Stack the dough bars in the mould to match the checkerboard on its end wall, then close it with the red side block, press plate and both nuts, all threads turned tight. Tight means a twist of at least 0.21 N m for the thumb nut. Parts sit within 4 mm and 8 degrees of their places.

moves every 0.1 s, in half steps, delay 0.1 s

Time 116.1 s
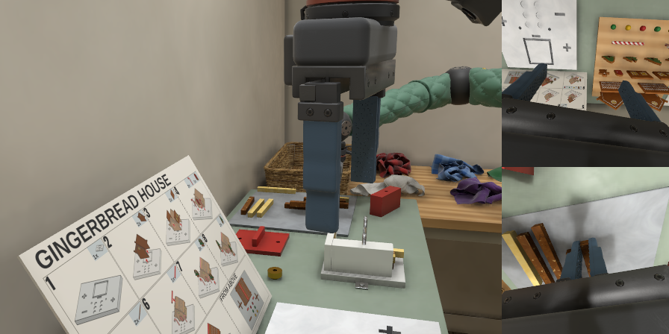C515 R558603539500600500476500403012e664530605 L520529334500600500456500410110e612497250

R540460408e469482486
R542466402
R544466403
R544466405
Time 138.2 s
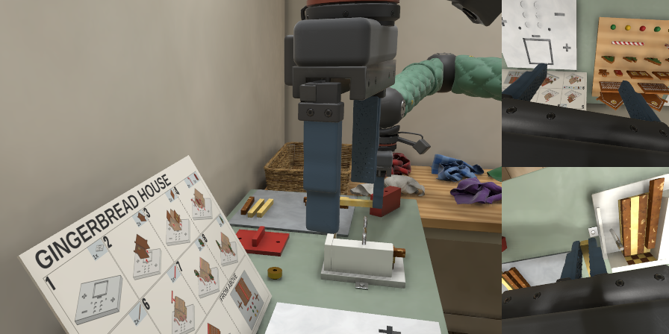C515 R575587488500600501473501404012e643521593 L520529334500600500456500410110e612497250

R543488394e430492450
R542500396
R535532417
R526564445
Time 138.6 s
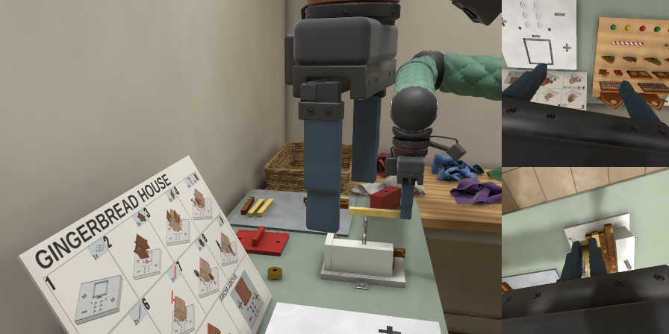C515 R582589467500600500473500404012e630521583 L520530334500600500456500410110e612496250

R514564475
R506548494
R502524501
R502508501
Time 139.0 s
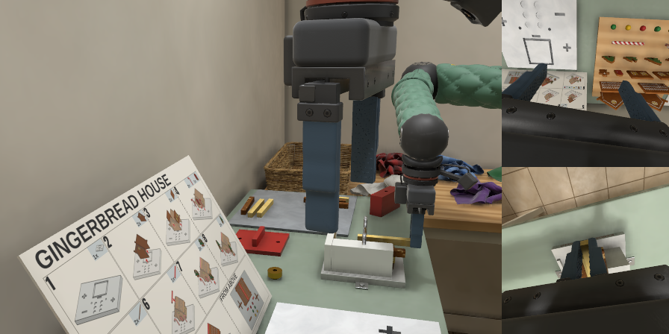C515 R584600464500600500473500404012e627528581 L520529334500600500456500410110e612496250

hold
hold
hold
hold
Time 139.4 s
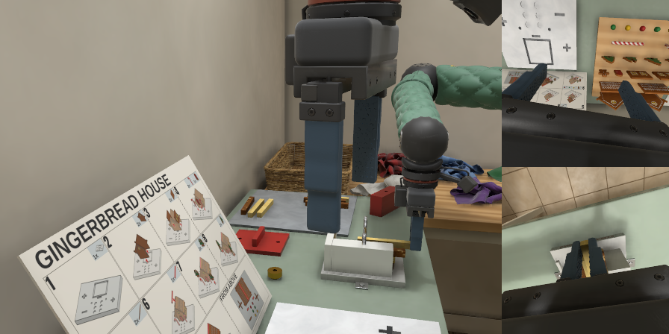C515 R584600464500600500473500404012e627528581 L520529334500600500456500410110e612496250

R503496503
hold
hold
hold
R503504497500498500500
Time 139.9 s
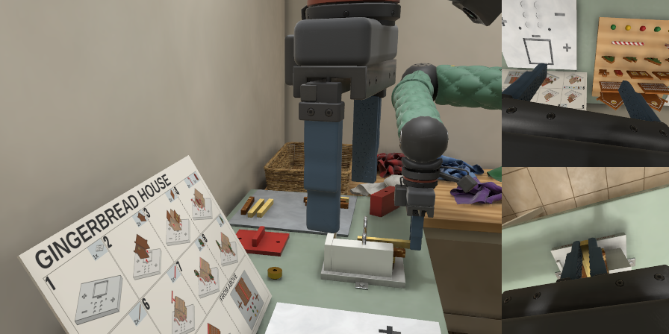C515 R584599464500600500473500404012e627528581 L520529334500600500456500410110e612496250

R502510494
R500512494
R495506496
R487502500
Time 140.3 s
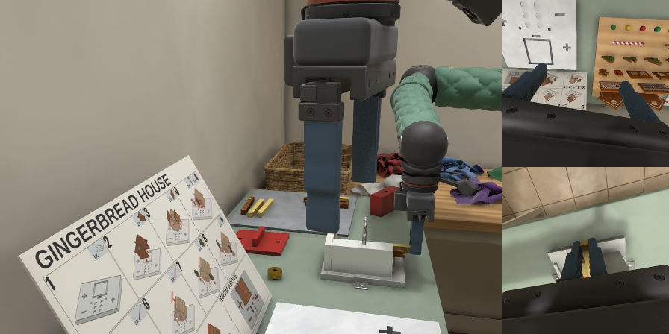C515 R583602463500600500474500404012e626529580 L520530334500600500456500410110e612496250

R481498506e492498491
R479498508e492498493
R481496506e492498493 Le484514503
R486496504
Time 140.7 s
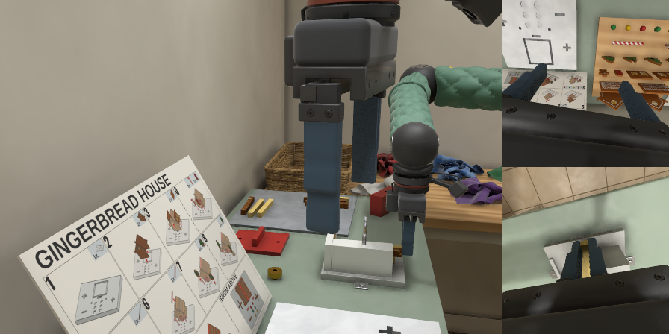C515 R579602464500600500474500404012e625528580 L520529334500600500456500410110e612496250

R492498504
R495496503
R499498502500500500510
hold
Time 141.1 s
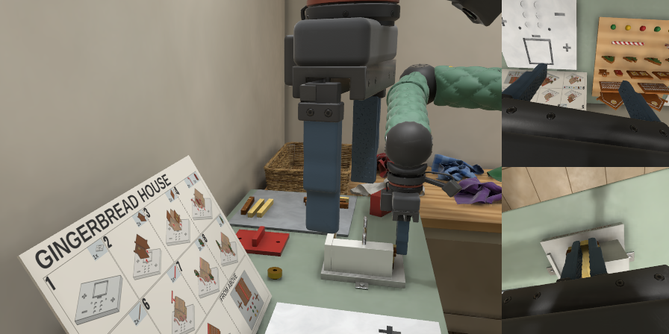C515 R577602464500600500474500404012e625528580 L520529334500600500456500410110e612497250

hold
R502498501
hold
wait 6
R504476501
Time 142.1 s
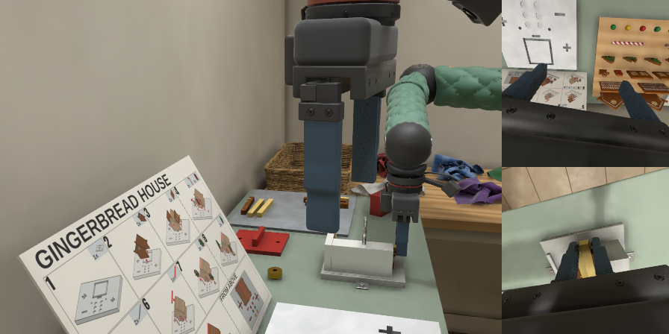C515 R577602464500600500474500404022e625529580 L520529334500600500456500410110e612497250

R503458509
R500454544
R501466582
R500482609
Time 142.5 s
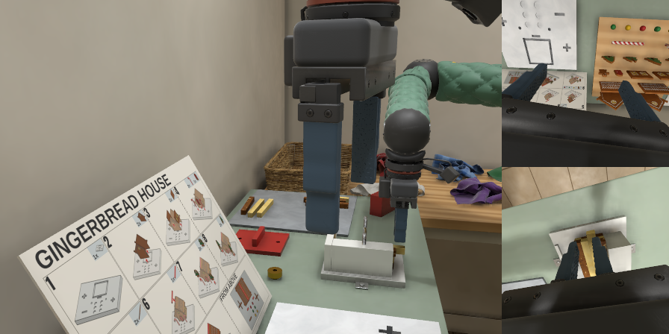C515 R577595472500600500474500404022e632525585 L519530334500600500456501410110e612497250

R500498618e583498563
R499506620
R498506615
R498508615502500501500
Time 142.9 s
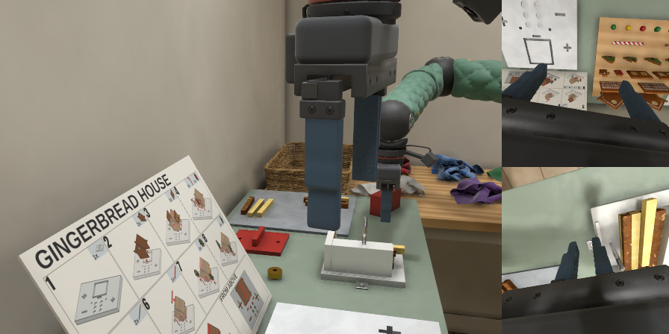C515 R576595497500600500474500404022e650525598 L520529334500600500456500410110e612497250

R498508615
R499508620e578504538
R500506618e572502532
R498506617e569504529
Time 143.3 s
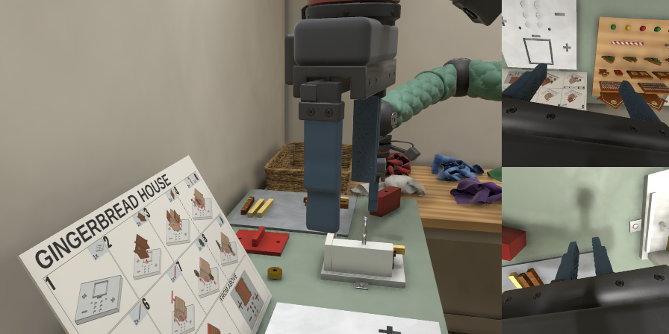C515 R575597521500600500474500404022e668526606 L520530334500600500456501410110e612498250

R498506617e560506522
R499510620e558508521
R499508620e555508518 Le484510503
R500508611e544504512
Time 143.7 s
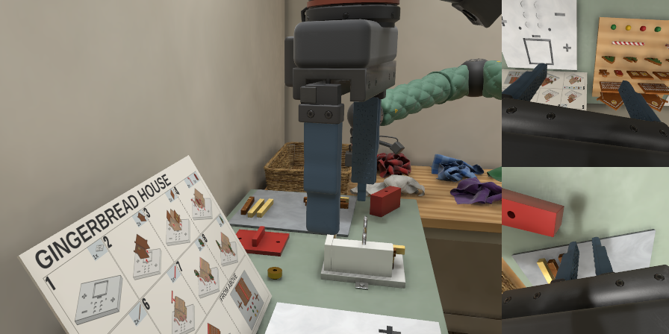C515 R575599545500600500474500404022e682526611 L519529334500600500456500410110e612496250

R501516601e537512510
R499512575
R500518544
R500512519
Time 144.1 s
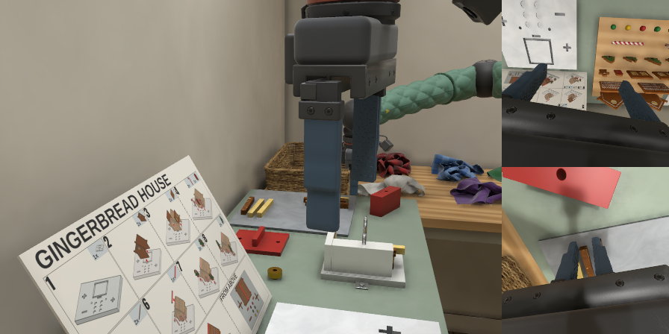C515 R574603561500600500474500403022e689528613 L520529334500600500456500410110e612497250

hold
R502498501
hold
R504500499
R511512497
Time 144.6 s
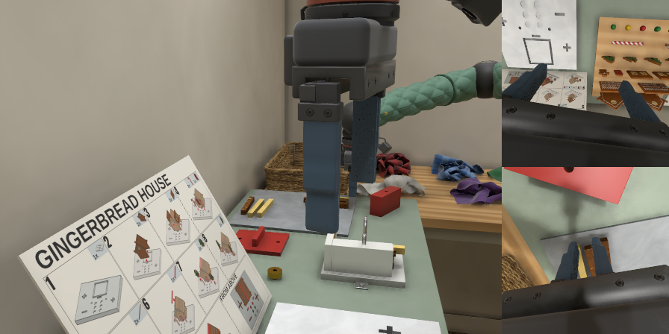C515 R574604562500600500474500404022e689529613 L520529334500600500456500410110e612497250

R516526497499500502500
R508534501
R495528503
R482516505
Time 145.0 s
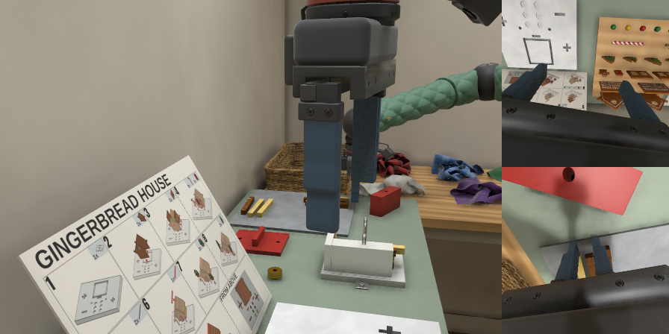C515 R576609561499600500474500403022e689531613 L520529334500600500456500410110e612497250

R472506508
R470498509
R476496509
R485496506
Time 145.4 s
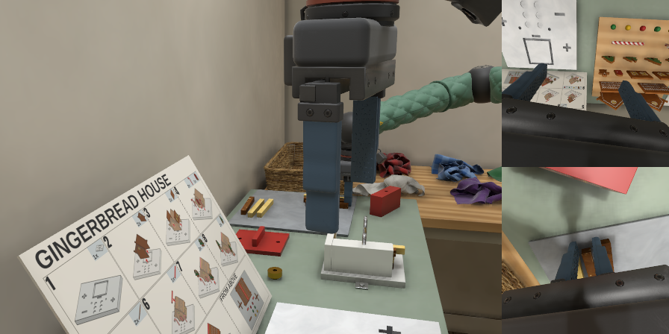C515 R570611563500600500474500404022e685532612 L519530334500600500456500410110e612497250

R495498503
hold
R502498501500500500489
hold
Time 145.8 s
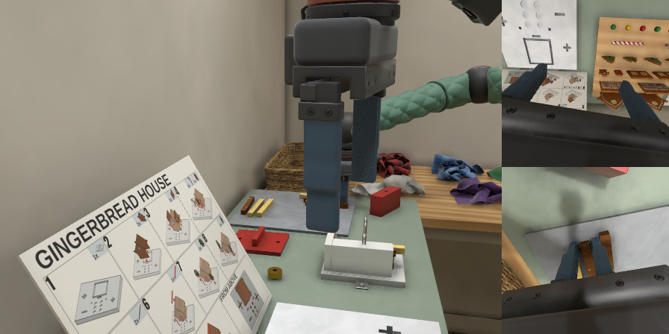C515 R568611563499600500474500404022e684532611 L520529334500600500456500410110e612497250

hold
hold
hold
hold
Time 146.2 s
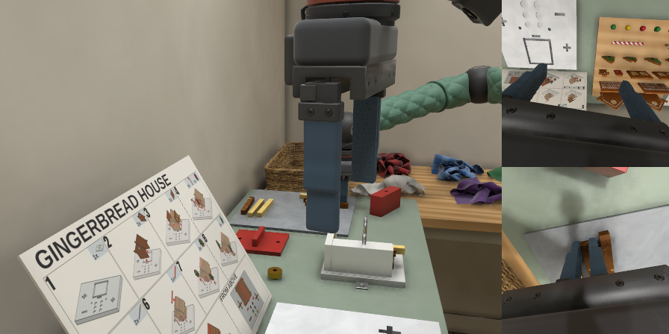C515 R568611563500600500474500403012e684532611 L520529334500600500456500410110e612497250

R503478499e492486499
R505458491
R510444463
R515446433
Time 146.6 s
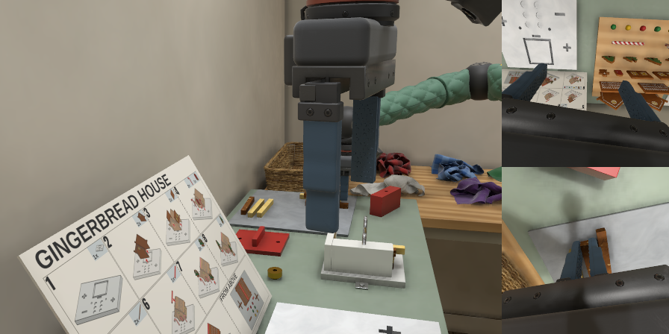C515 R569604560499600500474500404012e684529611 L520529334500600500456500410110e612498250

R520450408
R520456399
R521460395
R521462395e451480484
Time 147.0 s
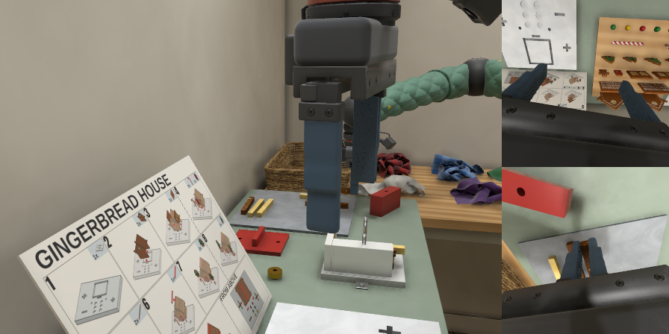C515 R572595540499600501474500403012e678525610 L520529334500600500456500410110e612498250

R521462397
R522460394
R523462396
R523462398
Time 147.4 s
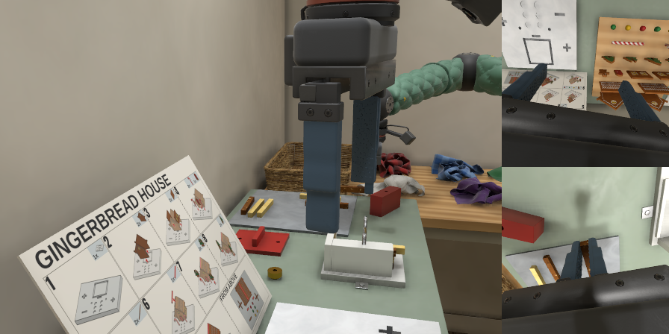C515 R576588518499600501474500404012e667521606 L520529334500600500456500410110e612498250

R521462397e432482469
R521462395e428476464
R522460394e423476458
R522462394e421478453
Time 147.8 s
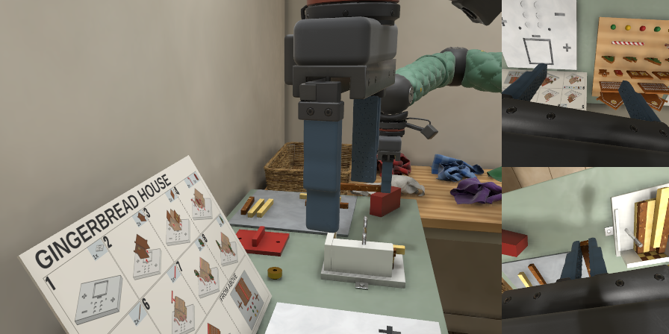C515 R580580497499600501474500404012e654516599 L520530334500600500456500410110e612498250

R522462394498500499500e421478451
R522470400e424478448
R522492400
R519522409
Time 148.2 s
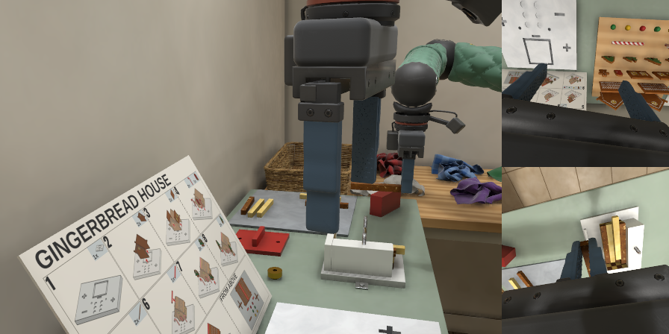C515 R584575475500600500474500404012e638511589 L520529334500600500456500410110e612497250

R512554443
R507570479
R504578499e485548493
R503574503e487544494
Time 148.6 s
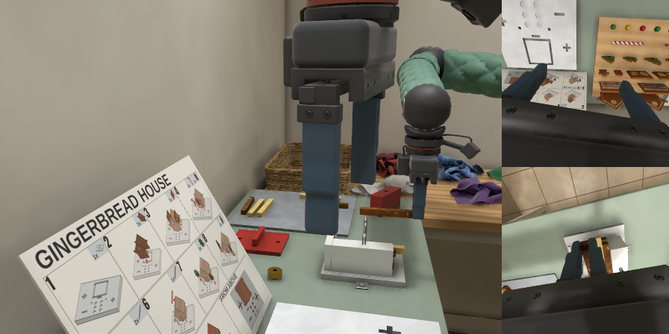C515 R585589468500600500474500404012e631519585 L519530334501600500456500410110e612497250

R502562501e489542494
R503544499e491530495
R504524499
hold
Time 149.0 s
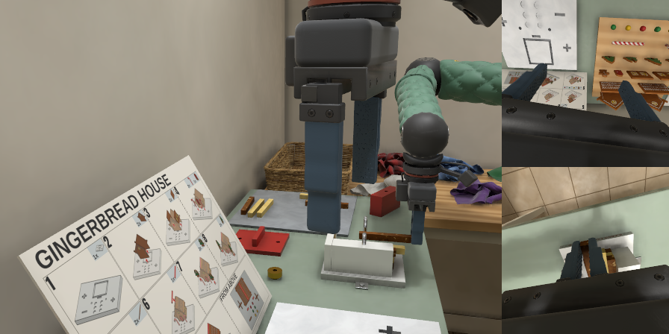C515 R585599467500600500474500404012e630524584 L520529334500600500456500410110e612497250

hold
hold
hold
R502498501
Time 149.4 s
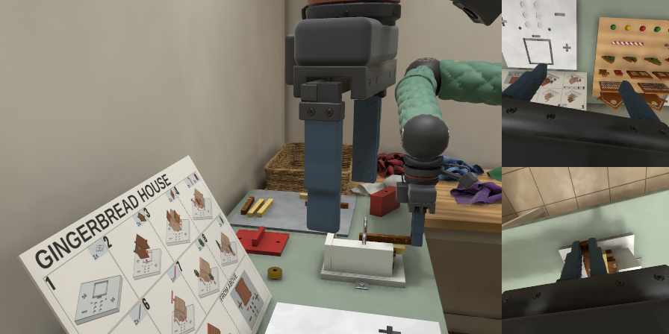C515 R586599468500600500474500404012e630524584 L520529334500600500456500410110e612497250

R499502497
R496512492
R494514492
R494512494
R490504499
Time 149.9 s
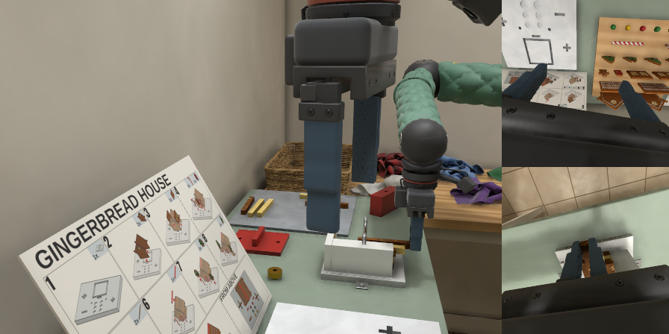C515 R584602466500600500474500404012e628526583 L520530334500600500456500410110e612497250

R484500503
R479498508
R479498508
R484498505
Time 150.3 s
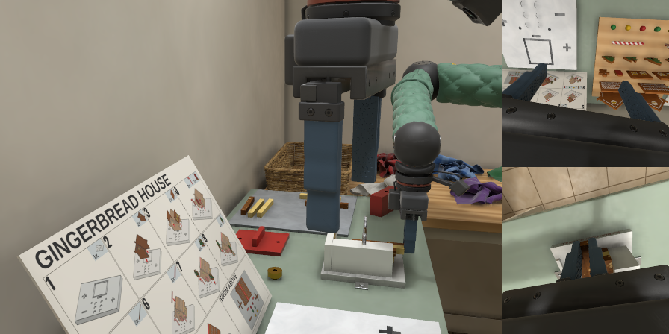C515 R580602467500600500474500404012e628527582 L520529334500600500456500410110e612497250

R488498505
R493496502
R497496501
R499498502500500500510
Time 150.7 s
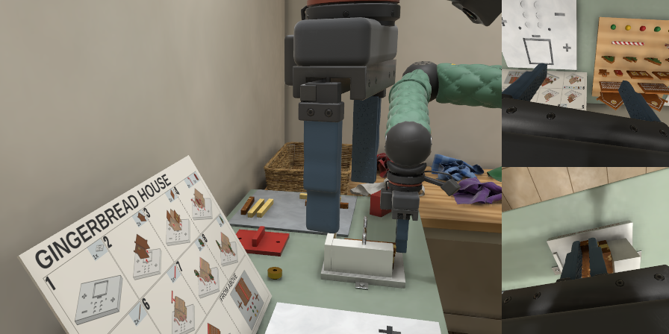C515 R578602468500600500474500404012e628527582 L520529334500600500456500410110e612497250

hold
hold
hold
hold
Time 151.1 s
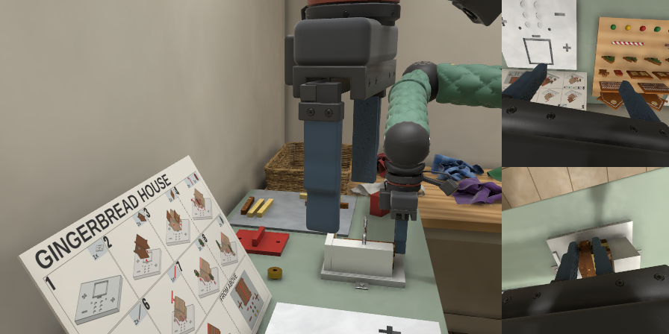C515 R577602468500600500474500404022e628527582 L520529334500600500456500410110e612497250

hold
R504478501
R503458509
R498452539
R495462574500502500500
